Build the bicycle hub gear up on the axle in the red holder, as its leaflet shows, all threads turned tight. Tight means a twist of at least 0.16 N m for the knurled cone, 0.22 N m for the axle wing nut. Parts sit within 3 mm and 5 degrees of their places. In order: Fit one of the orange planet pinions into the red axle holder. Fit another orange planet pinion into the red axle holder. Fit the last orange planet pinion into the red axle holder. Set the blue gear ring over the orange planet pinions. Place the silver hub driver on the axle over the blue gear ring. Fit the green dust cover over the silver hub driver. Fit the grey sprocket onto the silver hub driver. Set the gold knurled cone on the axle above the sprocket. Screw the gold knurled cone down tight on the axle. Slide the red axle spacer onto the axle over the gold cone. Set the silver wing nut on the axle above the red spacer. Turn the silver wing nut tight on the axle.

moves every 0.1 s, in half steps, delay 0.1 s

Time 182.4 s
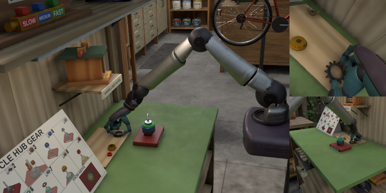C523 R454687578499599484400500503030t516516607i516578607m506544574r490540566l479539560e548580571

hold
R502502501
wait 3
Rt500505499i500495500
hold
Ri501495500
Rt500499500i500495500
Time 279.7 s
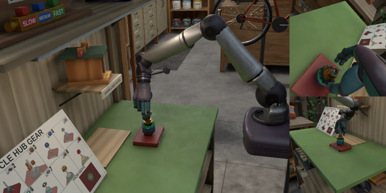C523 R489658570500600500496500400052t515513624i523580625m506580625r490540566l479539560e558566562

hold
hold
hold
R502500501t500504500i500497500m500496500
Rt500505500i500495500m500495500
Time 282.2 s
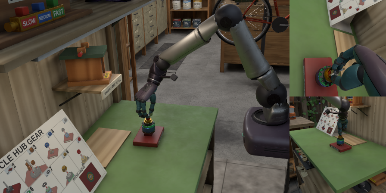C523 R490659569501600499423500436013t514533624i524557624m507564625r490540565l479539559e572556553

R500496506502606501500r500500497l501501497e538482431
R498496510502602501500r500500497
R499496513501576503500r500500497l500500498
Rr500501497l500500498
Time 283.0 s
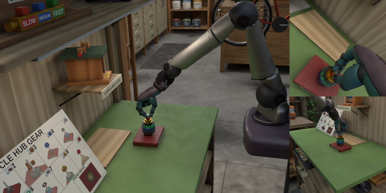C523 R489659568500600499401500516008t510535623i520553623m505563625r490541558l479540553e580552538

Rt515540477m500478488r499501499l500501499
Rt510526490i501490496m500486494r500501499
Rt502505499i501498499m500497499r500500501l500499500
Rt500498500i499502500m500502500r500499501l500499501
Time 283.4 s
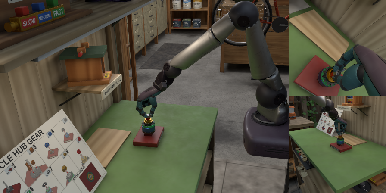C523 R489659567500600498401500517009t509534623i520554623m505563625r490542556l478542551e579552537

Rt499497499i498504500m499504500
Rt501492500i499509501m499508500r500500501l501500501
Rt504479500i501522501m500520499r500498503l501499504
Rt506476500i501529500m500525498r500499506
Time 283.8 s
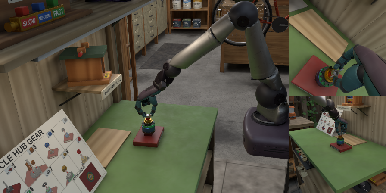C523 R489658569500600499402500518024t509527623i519562625m505571626r490541558l478540553e579552537

Rt505485500i504520500m501517499
Rt503495500i504507500m501502500l500500502
Rt501500501m501494501r500500502l500500502
Rr500500502
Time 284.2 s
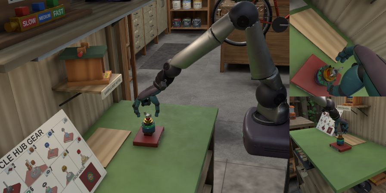C523 R489658569500600499402500518063t515509624i523586625m506588625r490540564l479539557e579552537

Ri501499500l500500502
Rr500501501
hold
R504492501
R504476501
R508456501
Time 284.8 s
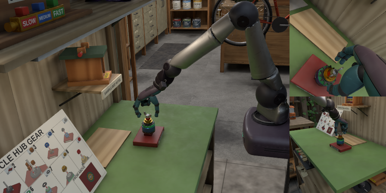C523 R489658569500600499402500518061t515509625i524585625m506584625r490540566l478539559e579552537

R521440496
R539434490
R564436480
R578444478
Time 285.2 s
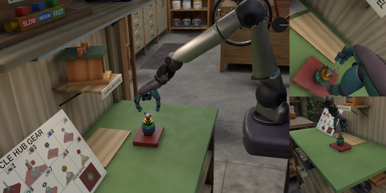C523 R492650568500600500402500518061t515509625i524585625m506584625r490540566l478539559e586550535

R580454478
R565468483
R541482490
hold
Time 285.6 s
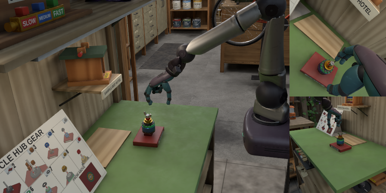C523 R504642565499600500402499518061t515509625i524585625m506584625r490540566l478539559e604546539

hold
hold
hold
hold
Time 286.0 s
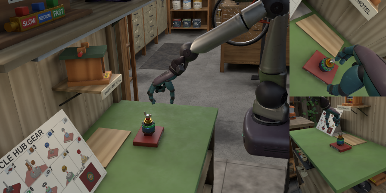C523 R506641564500600499402500518061t515509625i524585625m506584625r490540566l478539559e607545541

hold
hold
hold
hold
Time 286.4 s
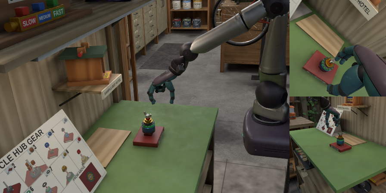C523 R506641564500600499402500518061t515509625i524585625m506584625r490540566l478539559e607545541

hold
hold
hold
hold
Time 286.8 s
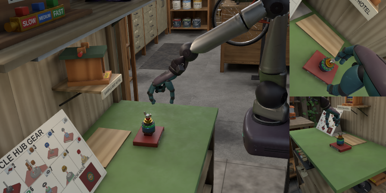C523 R506641564500600499402500518061t515509625i524585625m506584625r490540566l478539559e607545541

done
